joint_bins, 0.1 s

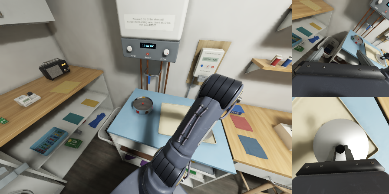R joints 87 13 -1 111 0 18 0, 75 -636 831, 2 -30 -95, -100 -3 -1, 27. L joints 16 -9 -13 121 54 60 91, 395 230 1088, 58 -70 -41, -61 -71 35, 110. Torso joints 466. Base. Head -41 41. Camera 34 -57 1487, 56 -49 -66, -66 -75 0

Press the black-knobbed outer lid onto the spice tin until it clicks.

122 119 126 128 122 137 134 32 128 128 128 128 128 128 128 255 128 128 128 128 128 128
